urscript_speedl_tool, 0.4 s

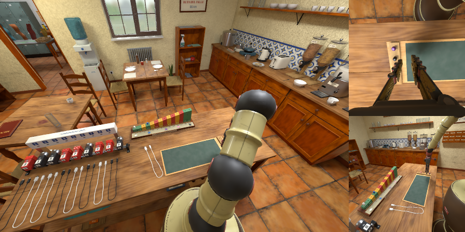R 397 839 550, -1 100 0, -97 -1 -26, 28. Base. Camera 947, 0 68 73, 100 0 0

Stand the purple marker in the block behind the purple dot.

speedl(in_tool([0.078, -0.103, 0.031, 0.00, 0.00, 0.00]), a=5)
rq_move(202)
set_base([0.000, 0.000, 0.000])
